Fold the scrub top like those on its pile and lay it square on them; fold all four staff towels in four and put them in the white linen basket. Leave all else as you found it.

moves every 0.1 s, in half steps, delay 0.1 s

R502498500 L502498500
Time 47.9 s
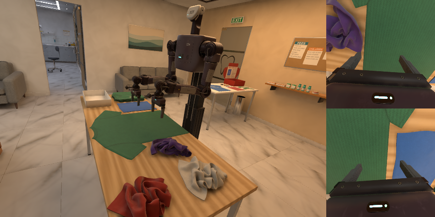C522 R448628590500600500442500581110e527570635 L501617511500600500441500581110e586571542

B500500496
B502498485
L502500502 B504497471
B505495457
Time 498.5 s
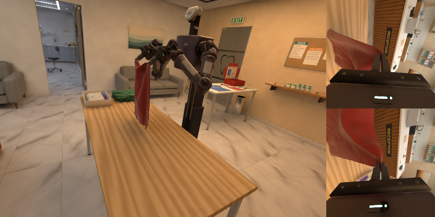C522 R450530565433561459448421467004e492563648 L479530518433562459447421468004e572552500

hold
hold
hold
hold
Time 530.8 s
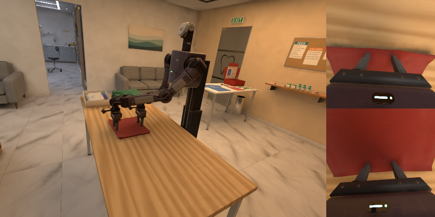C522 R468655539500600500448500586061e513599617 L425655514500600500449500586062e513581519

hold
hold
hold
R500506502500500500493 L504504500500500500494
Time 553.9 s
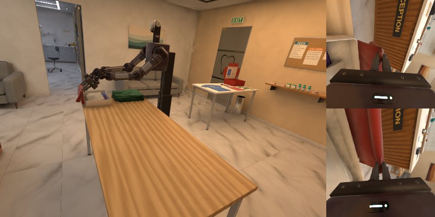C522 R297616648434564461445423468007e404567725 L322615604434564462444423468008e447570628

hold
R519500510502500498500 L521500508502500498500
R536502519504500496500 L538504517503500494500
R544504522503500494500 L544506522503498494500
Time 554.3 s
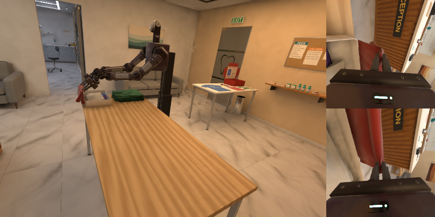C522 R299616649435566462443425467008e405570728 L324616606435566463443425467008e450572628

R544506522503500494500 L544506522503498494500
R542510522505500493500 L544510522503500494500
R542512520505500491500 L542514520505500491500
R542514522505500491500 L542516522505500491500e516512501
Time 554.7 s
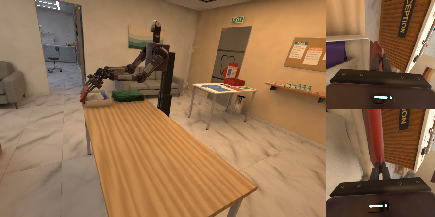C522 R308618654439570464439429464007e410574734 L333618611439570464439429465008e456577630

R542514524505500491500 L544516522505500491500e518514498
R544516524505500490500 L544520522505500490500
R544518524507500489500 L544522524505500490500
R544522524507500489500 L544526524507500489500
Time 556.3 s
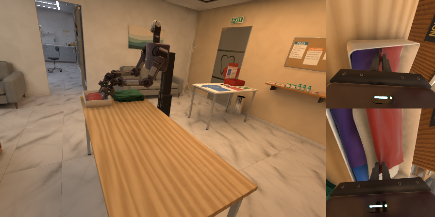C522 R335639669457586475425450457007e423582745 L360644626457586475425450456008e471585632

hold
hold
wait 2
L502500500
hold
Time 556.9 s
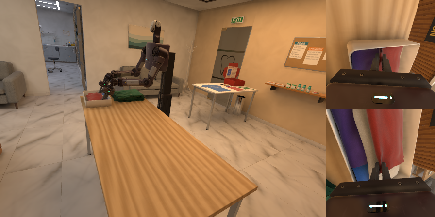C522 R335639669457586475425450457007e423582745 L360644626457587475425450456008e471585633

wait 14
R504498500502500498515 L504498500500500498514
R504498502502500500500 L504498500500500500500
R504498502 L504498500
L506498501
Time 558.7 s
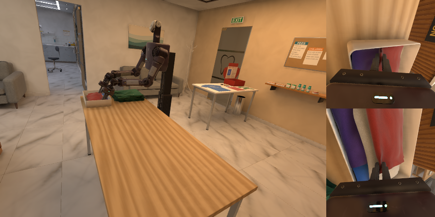C522 R335639670456586475425450456014e423582745 L360644627457586475425450456008e472585633

R504496500 L504496502
L502496500
R504494500 L502494500
R508484501502500496500 L508484501502500498500
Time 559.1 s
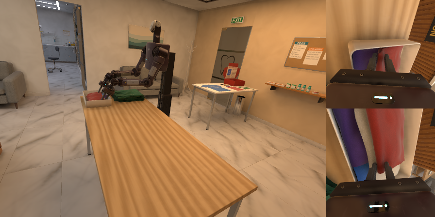C522 R335639670457587475425450456022e424582745 L360643627457587475425450456022e472585633

R513472507503500494500 L514472505503500494500
R519458508503500494500 L521460508505500491500
R523452510503500494500e518510474 L521454510505500491500
R515466507504500496500e525514466 L515468509
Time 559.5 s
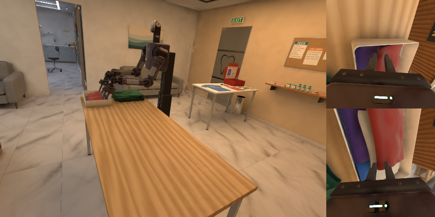C522 R338632671460589477423454455022e426583742 L363637628461589478423455455022e472585631

Re527514463
Re527512467 L504498498
Re527508469
Re523506470
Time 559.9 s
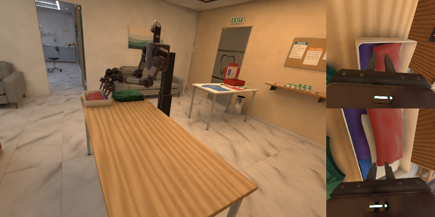C522 R339629672462590478422456455022e433586735 L364634629462590478422456455022e472585630

R504496500500500500538e522506472 L504498500500500500538
R510474505e516504476 L512476499
R519446508502500498500e513502483 L522446496502500498500
R521430512504502496500 L532430493502500496500
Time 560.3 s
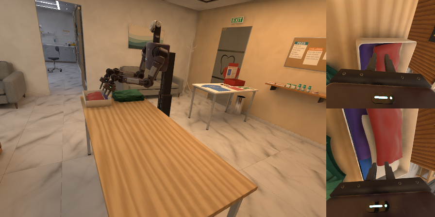C522 R340626673463590478422457454022e438588730 L366631629463590478422457455022e473585627

R523428510 L535428489502500496500
R519434510502500498500 L535430485
R519442508 L535434483
R515446511 L534438481
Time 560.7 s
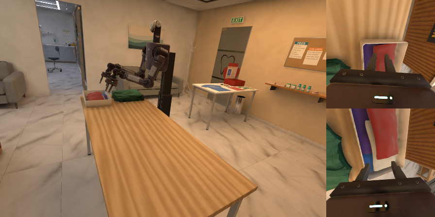C522 R344613675465591479421459454060e440588727 L372617627464591479421459454022e473584618

R515448511 L534440479
R515452511 L534442477
R515456511 L534444475
R511460511 L536446471e511490469
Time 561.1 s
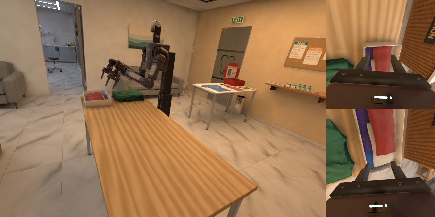C522 R348600677465591480421459454060e442587722 L380603622464591479421459454060e475580603

R509464511 L534450471
R509478507 L524468480
R504492504
hold
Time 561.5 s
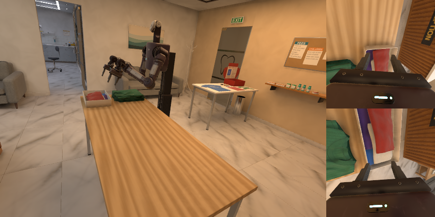C522 R349594679465591480421459454060e442587720 L386594616464591479421459454060e478579598

hold
hold
hold
hold
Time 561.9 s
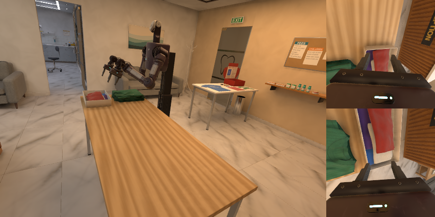C522 R349594679465591480421459454060e442587720 L385594617465591479421459454060e477579598

L502498502
hold
hold
hold
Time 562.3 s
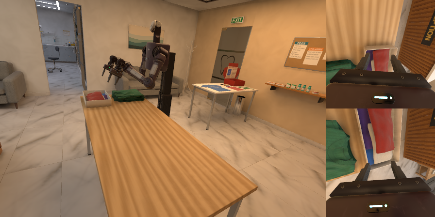C522 R349594679465591480421459454060e442587720 L385594617465591479421459454060e477579598

hold
hold
hold
hold
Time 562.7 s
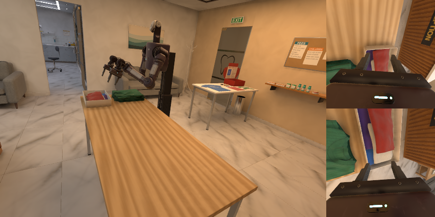C522 R349594679465591480421459454060e442587720 L385594617465591479421459454060e477579598

done
